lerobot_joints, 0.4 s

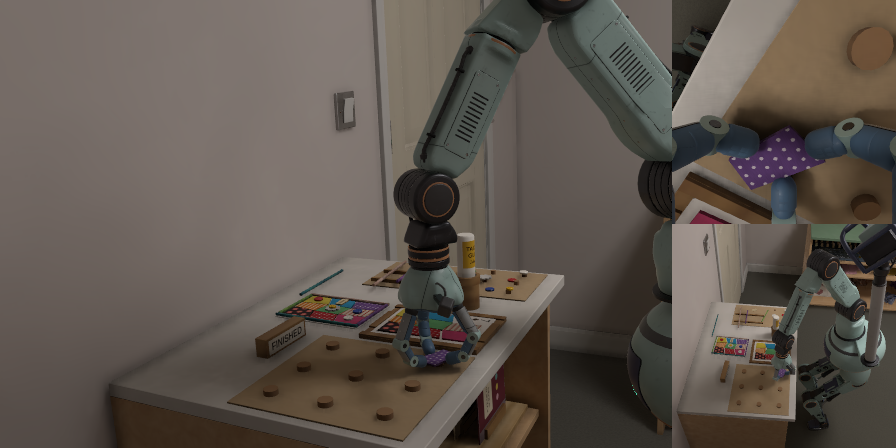R joints -33 21 121 -11 30 44, 317 228 810, 0 0 -100, 100 -3 0, 34, tips 0 -27 133, 21 12 133, -21 12 133. Torso joints 194. Base. Camera 50 1199 1253, 38 -90 -22, -93 -37 -7
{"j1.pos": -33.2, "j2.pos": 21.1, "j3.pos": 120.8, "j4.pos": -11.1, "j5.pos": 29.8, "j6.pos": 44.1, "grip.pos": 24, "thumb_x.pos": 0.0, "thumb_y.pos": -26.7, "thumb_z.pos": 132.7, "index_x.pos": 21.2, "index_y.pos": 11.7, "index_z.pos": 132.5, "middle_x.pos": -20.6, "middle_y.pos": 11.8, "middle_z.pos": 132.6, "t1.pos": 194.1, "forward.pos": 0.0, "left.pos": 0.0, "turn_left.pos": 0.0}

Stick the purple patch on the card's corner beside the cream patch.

{"j1.pos": -31.9, "j2.pos": 13.9, "j3.pos": 122.0, "j4.pos": -9.2, "j5.pos": 35.5, "j6.pos": 46.6, "grip.pos": 13, "thumb_x.pos": 0.0, "thumb_y.pos": -25.0, "thumb_z.pos": 132.1, "index_x.pos": 18.4, "index_y.pos": 10.2, "index_z.pos": 131.3, "middle_x.pos": -17.9, "middle_y.pos": 10.2, "middle_z.pos": 131.4, "t1.pos": 194.2, "forward.pos": 0.0, "left.pos": 0.2, "turn_left.pos": 0.0}
